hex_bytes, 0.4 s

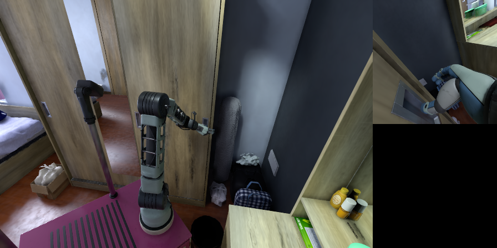R 169 659 1058, 59 45 67, 68 16 -71, 53, tips 13 6 105, 20 72 105, 6 72 106, -8 34 56, -18 33 50. Camera 1588, 0 51 86, 100 -1 0

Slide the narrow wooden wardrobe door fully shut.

82885F8378008008007048008117F7800800800800800800800800800800800800
